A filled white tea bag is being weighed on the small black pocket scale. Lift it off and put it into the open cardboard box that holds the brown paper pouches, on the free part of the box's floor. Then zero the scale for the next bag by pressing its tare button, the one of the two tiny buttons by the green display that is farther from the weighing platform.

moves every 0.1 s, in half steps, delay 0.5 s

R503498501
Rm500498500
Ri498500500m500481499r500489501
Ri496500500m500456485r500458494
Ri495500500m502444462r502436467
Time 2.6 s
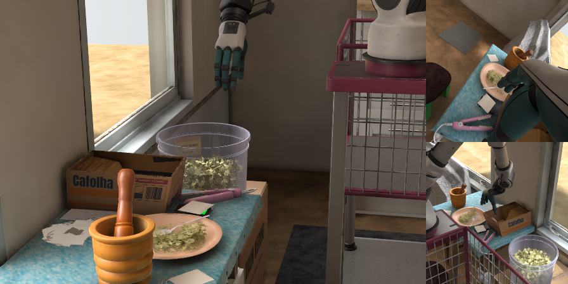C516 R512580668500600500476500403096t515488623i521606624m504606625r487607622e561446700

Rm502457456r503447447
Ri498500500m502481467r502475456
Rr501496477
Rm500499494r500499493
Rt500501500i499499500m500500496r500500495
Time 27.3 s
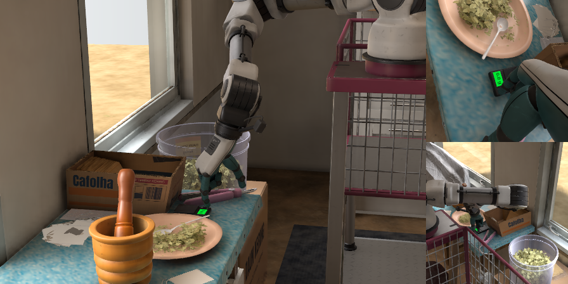C516 R503640636524593526415534460055t515499625i515594625m506544574r490540566e527539720

R524398496e508424503
R520420496e507438501
R514440498e506454500
R509466501e504474498
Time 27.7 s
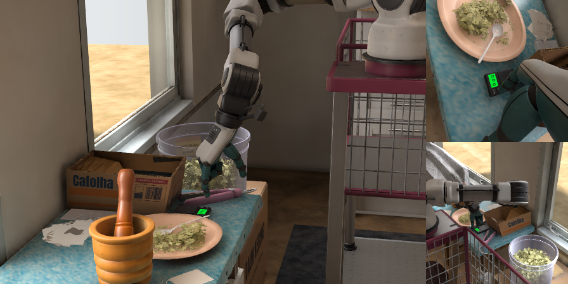C516 R504631635525593526415534460056t515499625i515596625m506544574r490540566e527532721

Re499492498
R503496501
hold
hold
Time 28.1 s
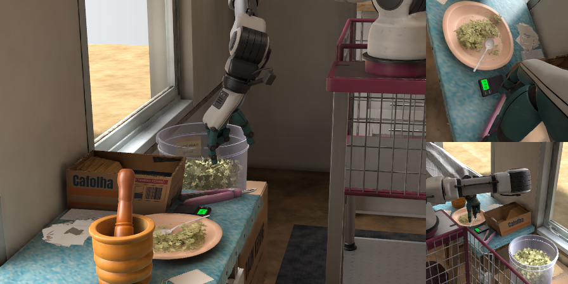C516 R508612634524593526415534460056t515499625i515595625m506544574r490540566e529518722

hold
hold
hold
hold
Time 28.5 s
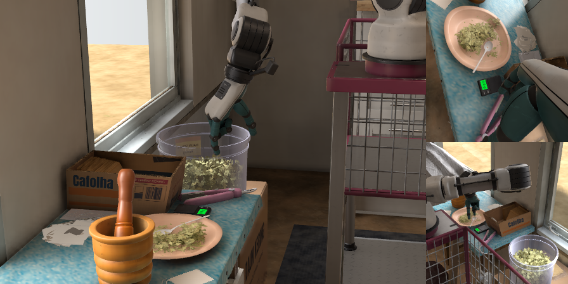C516 R509608634525593526415534460056t515499625i515595625m506544574r490540566e530514722

hold
hold
hold
hold
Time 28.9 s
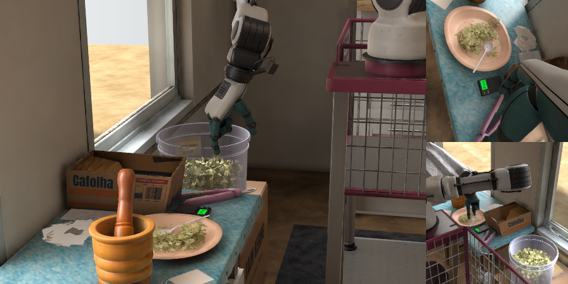C516 R509608634525593526415534460056t515499625i515595625m506544574r490540566e530514722

hold
hold
hold
hold
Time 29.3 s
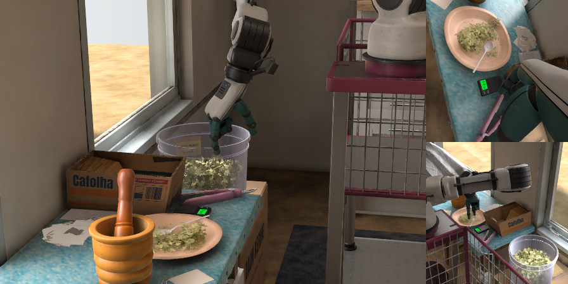C516 R509608634525593526415534460056t515499625i515595625m506544574r490540566e530514722

done
